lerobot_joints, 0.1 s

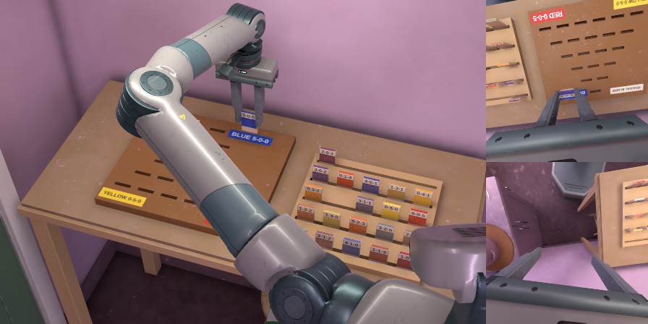R joints 103 11 -85 70 -81 102 -120, 681 -21 241, 0 0 -100, 0 100 0, 128. L joints -26 110 15 83 110 -80 15, 502 678 143, -1 -1 -100, -29 96 -1, 37. Torso joints 635. Base. Camera -500 -86 1316, 54 43 -72, 59 -81 -3
{"right_j1.pos": 103.0, "right_j2.pos": 11.4, "right_j3.pos": -84.6, "right_j4.pos": 69.9, "right_j5.pos": -80.7, "right_j6.pos": 101.7, "right_j7.pos": -119.8, "right_grip.pos": 100, "left_j1.pos": -26.4, "left_j2.pos": 110.0, "left_j3.pos": 14.8, "left_j4.pos": 83.1, "left_j5.pos": 110.3, "left_j6.pos": -80.0, "left_j7.pos": 14.9, "left_grip.pos": 29, "t1.pos": 634.7, "forward.pos": 0.0, "left.pos": 0.0, "turn_left.pos": 0.0}

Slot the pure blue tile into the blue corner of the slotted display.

{"right_j1.pos": 103.0, "right_j2.pos": 11.3, "right_j3.pos": -84.6, "right_j4.pos": 69.9, "right_j5.pos": -80.7, "right_j6.pos": 101.7, "right_j7.pos": -119.9, "right_grip.pos": 100, "left_j1.pos": -33.6, "left_j2.pos": 111.2, "left_j3.pos": 17.1, "left_j4.pos": 69.9, "left_j5.pos": 113.0, "left_j6.pos": -79.8, "left_j7.pos": 3.7, "left_grip.pos": 22, "t1.pos": 634.7, "forward.pos": 0.0, "left.pos": 0.0, "turn_left.pos": 0.0}
